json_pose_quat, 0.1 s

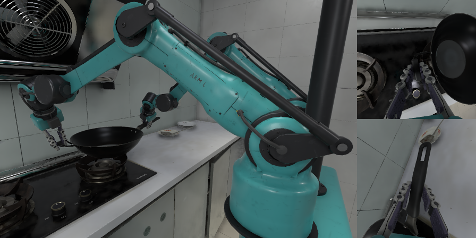R 791 -214 193, 61 -47 -64, -76 -12 -63, 29. L 789 268 198, 34 -32 -88, 0 -94 34, 18. Camera -8 559 458, 57 -79 -20, -81 -59 2
{"right": {"position": [0.791, -0.214, 0.193], "rotation": [0.066, -0.622, 0.659, -0.419], "gripper": 0.029}, "left": {"position": [0.789, 0.268, 0.198], "rotation": [0.172, 0.970, 0.028, 0.170], "gripper": 0.018}}

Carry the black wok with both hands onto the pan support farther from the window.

{"right": {"position": [0.796, -0.182, 0.169], "rotation": [0.071, -0.623, 0.659, -0.415], "gripper": 0.000}, "left": {"position": [0.793, 0.299, 0.175], "rotation": [0.171, 0.970, 0.027, 0.173], "gripper": 0.000}}
